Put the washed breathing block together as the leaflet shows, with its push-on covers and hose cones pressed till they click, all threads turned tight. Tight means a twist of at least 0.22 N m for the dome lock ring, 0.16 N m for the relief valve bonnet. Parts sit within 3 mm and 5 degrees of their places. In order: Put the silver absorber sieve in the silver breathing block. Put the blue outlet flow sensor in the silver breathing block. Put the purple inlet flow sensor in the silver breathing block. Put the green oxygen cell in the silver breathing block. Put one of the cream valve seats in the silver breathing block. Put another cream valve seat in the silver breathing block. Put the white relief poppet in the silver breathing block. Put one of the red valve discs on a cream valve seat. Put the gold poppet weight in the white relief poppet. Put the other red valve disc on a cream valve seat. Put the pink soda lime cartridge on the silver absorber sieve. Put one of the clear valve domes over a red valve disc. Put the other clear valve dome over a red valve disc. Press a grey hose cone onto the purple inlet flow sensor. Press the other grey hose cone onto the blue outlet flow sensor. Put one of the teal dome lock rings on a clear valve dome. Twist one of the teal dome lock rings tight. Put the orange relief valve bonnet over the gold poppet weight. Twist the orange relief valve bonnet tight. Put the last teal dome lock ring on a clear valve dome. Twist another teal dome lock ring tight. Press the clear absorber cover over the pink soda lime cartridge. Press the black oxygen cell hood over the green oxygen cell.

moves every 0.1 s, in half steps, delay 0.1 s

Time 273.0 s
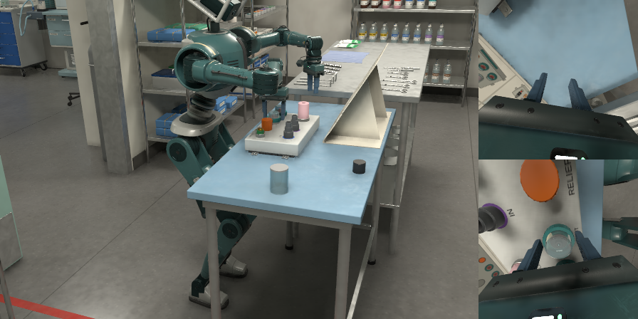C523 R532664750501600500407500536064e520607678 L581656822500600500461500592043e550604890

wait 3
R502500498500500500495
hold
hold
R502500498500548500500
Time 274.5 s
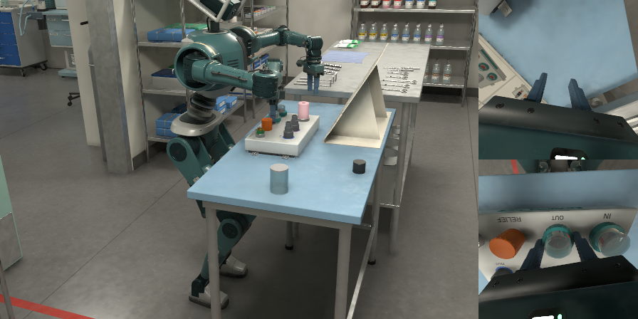C523 R532664750500600500527500596057e520609678 L581656822500600500461500592043e550604890

R502500500500610500500e500498498
R502500500500610500500
R502500500500610500500
R502500500500610500500
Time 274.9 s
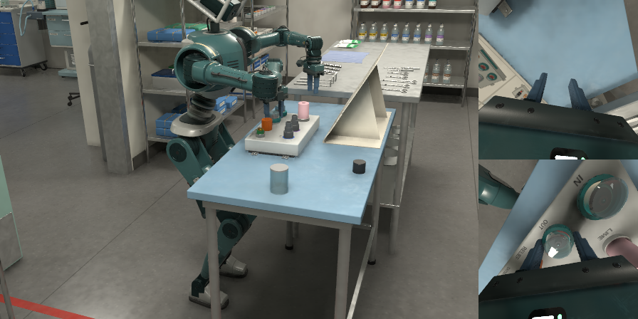C523 R532665750500600500589500546057e520610677 L581656822500600500461500592043e550604890

R502500500500610500500
R502500502500610500500
R502500502500612500500
R502500502500612500500
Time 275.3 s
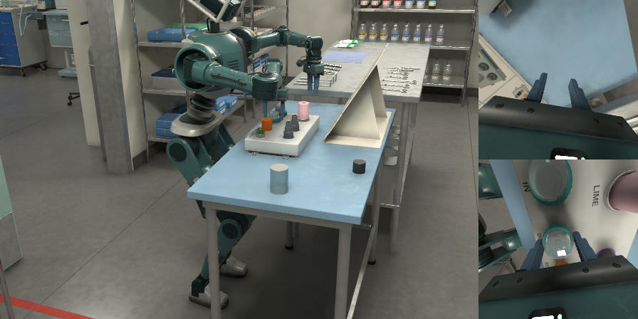C523 R532665750501600500594499465057e520612678 L581656822500600500461500592043e550604890

R502500502500610500500
R504500500500610500500
R504500500500610500500
R504500500500610498500
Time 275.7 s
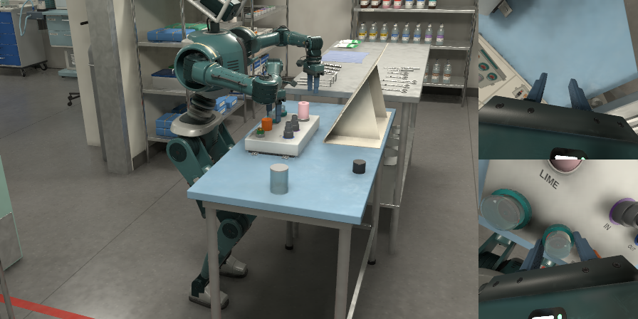C523 R532665750500600499537500407057e520614678 L581656822500600500461500592043e550604890

R504500500500610498500
R504500500500610498500
R504500500500612498500
R504500500500612500500
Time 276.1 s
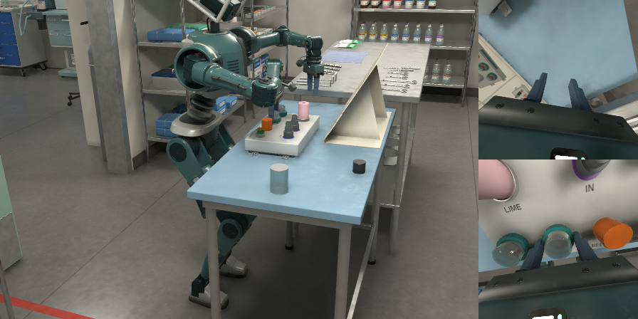C523 R532665750500600500457500410057e520617678 L581656822500600500461500592043e550604890

R504500500500610500500
R504498500500610500500
R502498500498602500510
R502498500498564500507
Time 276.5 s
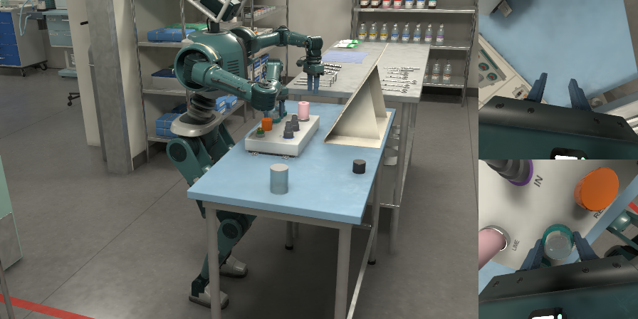C523 R532665750500600500405500470057e519620678 L581656822500600500461500592043e550604890

R502500500500524500500
hold
R500500500500492500500
R500500500500454500500
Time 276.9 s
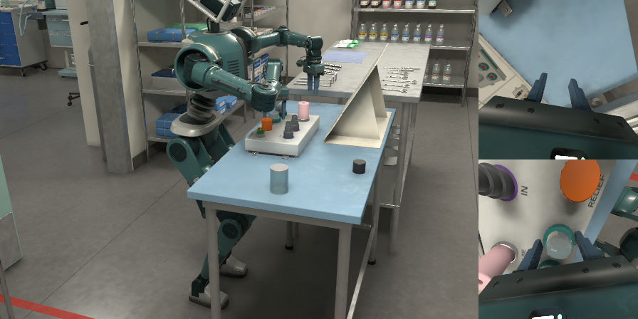C523 R532665750501600500401501489064e519621679 L581656822500600500461500592043e550604890

R500500500500416500500
R498500500500400500500
R498500500500396500500e502480496
R500500500500394500500
